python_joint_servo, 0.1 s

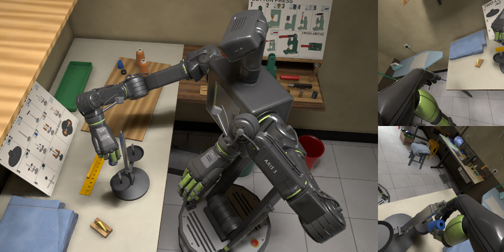R joints 64 22 -39 81 85 -98 -47, 508 -80 254, 1 -1 -100, -9 100 -1, 17, tips 16 28 124, 24 59 125, 6 61 125, -10 43 56, -22 42 51. L joints 124 70 -74 129 98 -100 60, 342 258 447, 0 -1 -100, -100 0 0, 96, tips 15 12 123, 21 -106 124, 4 -106 125, -13 -107 122, -28 -104 102. Torso joints 468. Base. Camera 633 724 1311, -31 -58 -75, -89 45 2
right.servo_j([1.119, 0.381, -0.688, 1.415, 1.476, -1.712, -0.813])
right.gripper.move(0.017)
right.move_thumb(0.016, 0.028, 0.124)
right.move_index(0.024, 0.059, 0.125)
right.move_middle(0.006, 0.061, 0.125)
right.move_ring(-0.010, 0.043, 0.056)
right.move_little(-0.022, 0.042, 0.051)
left.servo_j([2.170, 1.228, -1.299, 2.259, 1.710, -1.753, 1.046])
left.gripper.move(0.096)
left.move_thumb(0.015, 0.012, 0.123)
left.move_index(0.021, -0.106, 0.124)
left.move_middle(0.004, -0.106, 0.125)
left.move_ring(-0.013, -0.107, 0.122)
left.move_little(-0.028, -0.104, 0.102)
torso.move(0.468)
base.move(0.000, 0.000, 0.000)

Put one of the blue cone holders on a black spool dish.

right.servo_j([1.120, 0.313, -0.718, 1.406, 1.454, -1.689, -0.798])
right.gripper.move(0.002)
right.move_thumb(0.016, 0.039, 0.121)
right.move_index(0.023, 0.055, 0.124)
right.move_middle(0.006, 0.054, 0.122)
right.move_little(-0.021, 0.041, 0.051)
